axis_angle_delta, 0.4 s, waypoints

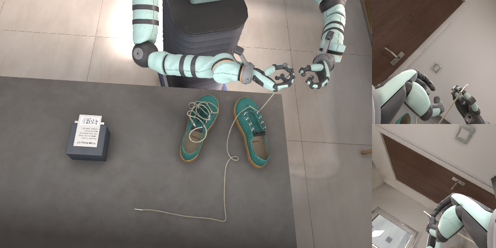R 553 85 330, -7 94 32, 99 9 -6, 0, tips 14 32 90, 16 43 92, 6 37 53. L 559 134 284, 7 -99 10, -98 -8 -17, 7, tips 14 -25 91, 15 -53 92, 5 -36 62. Base. Camera 917 -356 1014, -36 14 -92, 23 97 6

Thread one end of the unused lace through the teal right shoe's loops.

right position: 0.1 -1.2 6.3; rotation: 0.97 -0.05 0.25 0.1; thumb: 0.1 0.5 -0.2; index: 0.1 -0.5 -0.3; middle: 0.0 0.0 0.0
left position: 0.4 0.7 -5.7; rotation: 0.85 -0.47 -0.23 28.5; gripper: 0.6; thumb: 0.0 -0.1 0.0; index: 0.0 0.0 0.0; middle: 0.0 0.0 0.0
base: 0.0 0.0 0.0
